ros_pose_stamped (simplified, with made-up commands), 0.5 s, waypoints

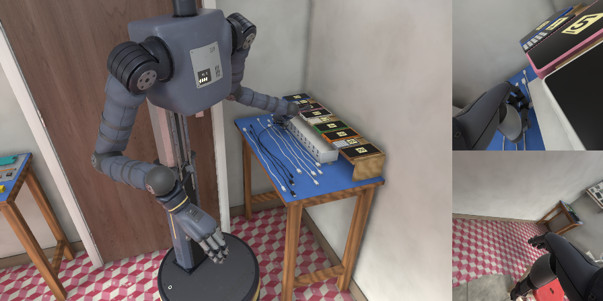R 340 -300 179, 0 0 -100, 99 17 0, 96, tips 15 -12 123, 21 106 124, 4 106 125, -13 107 122, -28 104 102. L 44 639 15, -10 15 -98, 81 -56 -16, 0, tips 14 -41 101, 18 -62 109, 7 -45 63, -10 -42 56, -22 -41 51. Base. Camera 752 -672 830, -55 64 -54, 78 62 -5
right_pose: {position: {x: 0.3403, y: -0.2999, z: 0.1791}, orientation: {x: -0.644, y: -0.765, z: 0.002, w: 0.000}}
right_gripper: {position: 0.0960}
right_thumb: {thumb_x: 0.0150, thumb_y: -0.0121, thumb_z: 0.1230}
right_index: {index_x: 0.0211, index_y: 0.1057, index_z: 0.1242}
right_middle: {middle_x: 0.0039, middle_y: 0.1064, middle_z: 0.1253}
right_ring: {ring_x: -0.0126, ring_y: 0.1068, ring_z: 0.1216}
right_little: {little_x: -0.0282, little_y: 0.1044, little_z: 0.1022}
left_pose: {position: {x: 0.0443, y: 0.6393, z: 0.0154}, orientation: {x: -0.882, y: -0.462, z: 0.008, w: 0.088}}
left_gripper: {position: 0.0000}
left_thumb: {thumb_x: 0.0135, thumb_y: -0.0407, thumb_z: 0.1008}
left_index: {index_x: 0.0181, index_y: -0.0618, index_z: 0.1094}
left_middle: {middle_x: 0.0067, middle_y: -0.0446, middle_z: 0.0631}
left_ring: {ring_x: -0.0097, ring_y: -0.0425, ring_z: 0.0559}
left_little: {little_x: -0.0218, little_y: -0.0415, little_z: 0.0511}
base: {forward: 0.0000, left: 0.0000, turn_left: 0.000}

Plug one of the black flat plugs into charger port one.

right_pose: {position: {x: 0.3399, y: -0.3003, z: 0.1792}, orientation: {x: -0.644, y: -0.765, z: 0.002, w: 0.000}}
right_thumb: {thumb_x: 0.0149, thumb_y: -0.0120, thumb_z: 0.1231}
right_index: {index_x: 0.0211, index_y: 0.1056, index_z: 0.1243}
right_middle: {middle_x: 0.0039, middle_y: 0.1063, middle_z: 0.1253}
right_ring: {ring_x: -0.0126, ring_y: 0.1067, ring_z: 0.1216}
right_little: {little_x: -0.0282, little_y: 0.1043, little_z: 0.1022}
left_pose: {position: {x: 0.0401, y: 0.6342, z: 0.0155}, orientation: {x: -0.886, y: -0.454, z: -0.009, w: 0.095}}
left_thumb: {thumb_x: 0.0210, thumb_y: -0.0622, thumb_z: 0.0883}
left_index: {index_x: 0.0259, index_y: -0.0302, index_z: 0.0824}
left_middle: {middle_x: 0.0067, middle_y: -0.0439, middle_z: 0.0636}
left_ring: {ring_x: -0.0100, ring_y: -0.0419, ring_z: 0.0564}
left_little: {little_x: -0.0213, little_y: -0.0411, little_z: 0.0514}
base: {forward: -0.0001, left: 0.0000, turn_left: 0.000}
